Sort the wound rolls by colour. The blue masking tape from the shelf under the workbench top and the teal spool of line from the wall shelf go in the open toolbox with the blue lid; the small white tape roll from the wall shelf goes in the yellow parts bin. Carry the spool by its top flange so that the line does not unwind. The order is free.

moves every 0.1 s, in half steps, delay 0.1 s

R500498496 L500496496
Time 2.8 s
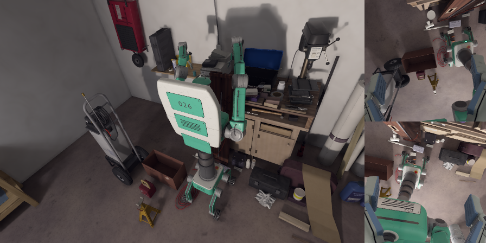C540 R577682604500600500584500445116e566669530 L473699677500600500584500446116e465668595

R500500496 L500500496
R500508496e502514508 L502506497e500512507
R500518496e503524506 L502516497e500524507
R500528496e502536508 L502524497e500534507
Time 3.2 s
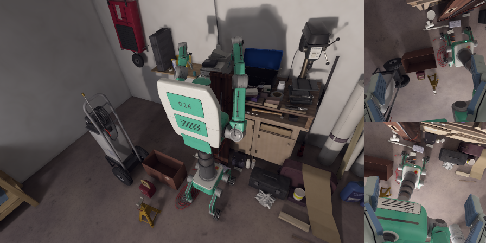C540 R577683604500600500584500445116e566670530 L473701677500600500584500446116e465668594

R500534496e502542508 L500534496e501540505
R500542496e502544504 L500542496e502546504
R500550496e502542497 L500550496e503546502
R501548494e502542501 L500544496e502546504
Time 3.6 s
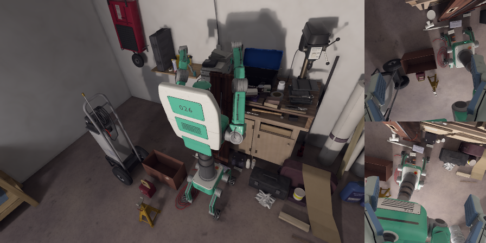C540 R576692604500600500584500445116e566677529 L473709677500600500584500446116e465676594

R501544494e502546504 L500542496e501546505
R500540496e502548508 L499538497e500546507
R502542497e502548508 L502540497e500546507
R502542497e502548508 L502540497e501546505
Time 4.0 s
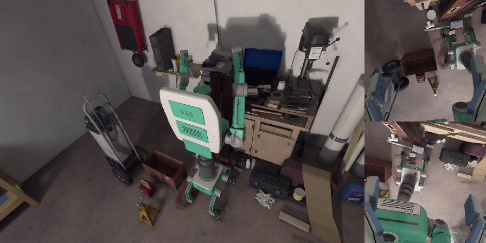C540 R577702603500600500584500445116e566685528 L473719677500600500584500446116e466685594

R500540496e502548508 L500540496e501546505
R500540496e501546505 L500540496e501546505
R500540496e503546506 L500538496e501546505
R500538496e502548508 L499536497e500546507
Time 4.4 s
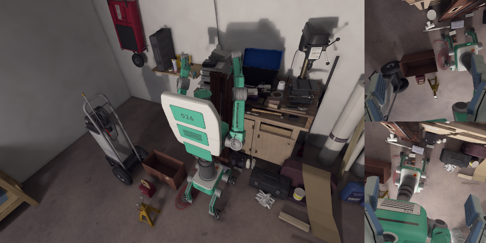C540 R577711603500600500584500445116e566694528 L473728677500600500584500446116e466693594

R500540496e502548508 L499538497e500546507
R499540497e502548508 L502540497e500546507
R499542497e501546505 L502540497e501546505
R502540497e501546505 L500536496e501544505
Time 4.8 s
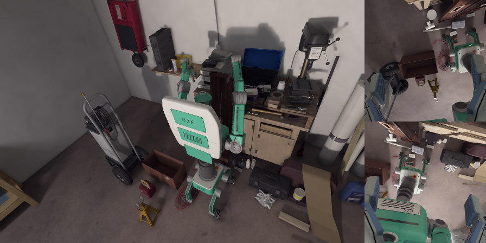C540 R576719604500600500584500445116e566703529 L473737677500600500584500446116e466702594

R500540496e501546505 L500538496e501544505
R500536496e502548508 L500536496e500544507
R500538496e502548508 L501538498e500546507
R502542497e501546505 L501540498e500546507
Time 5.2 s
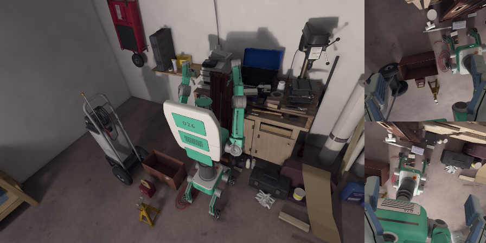C540 R577728603500600500584500445116e566712529 L473745676500600500584500446116e466711594

R500540496e501546505 L502538497e501546505
R500540496e501546505 L500538496e501544505
R500538496e502548508 L500536496e501544505
R502540497e503546506 L499540497e501546505
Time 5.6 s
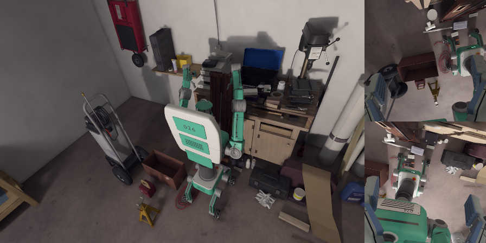C540 R577737603500600500584500445116e566721529 L473754677500600500584500446116e466720594

R499538497e502548508 L499538497e501544505
R499534497e503550511 L499532497e499544506
R500524496e502548517 L502522497e497540510
R502512497e502532513 L502512497e499528509
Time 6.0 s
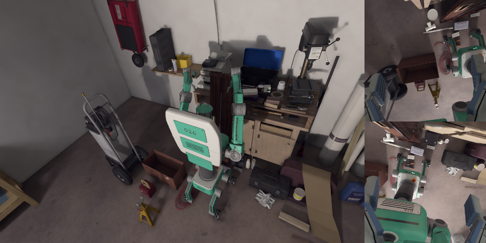C540 R577745603500600500584500445116e566730529 L473762677500600500584500446116e465729594

Re502514508
R500500496
R500500496
hold
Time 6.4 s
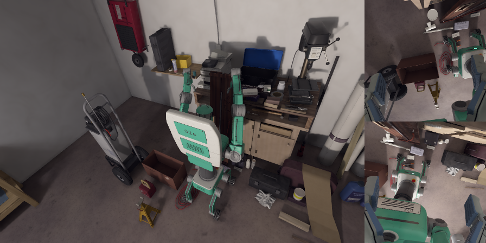C540 R577746603500600500584500445116e566734530 L473763676500600500584500446116e465732595

hold
R502518497503498499500
R505540496504498498500
R507562492506496497500
R510576492509496496500
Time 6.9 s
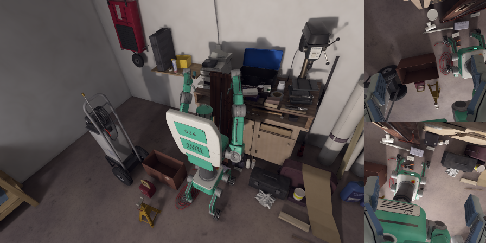C540 R577750603501600501584500446116e566731526 L473763677500600500584500446116e465732595

R511588490509494496500
R511594490510494494500
R510596492510494494500
R510594492510494494500
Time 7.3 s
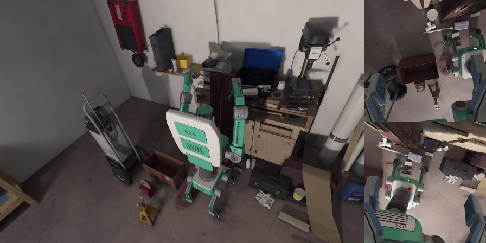C540 R579768602504600507586500449116e567727515 L473763676500600500584500446116e465732595

R510594492509492496500
R511596493509492496500
R511596493510494494500
R510594492510494494500
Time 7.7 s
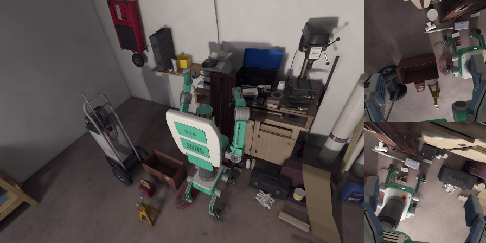C540 R581789601506599514589501454116e568725510 L473763677500600500584500446116e465732595

R510588492509494496500e514504504
R508580493509496496500e516506509
R507562495506496497500e510506511
R503542495504498498500 L499496497
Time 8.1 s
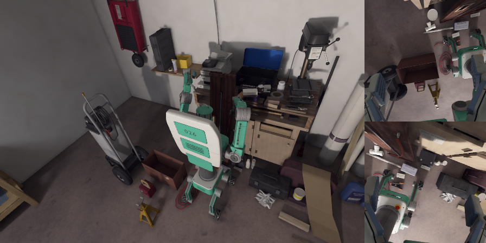C540 R583808600509597520590500457116e570725509 L473763677500600500584500446116e465732595

R500520496503498499500
hold
hold
R501496498
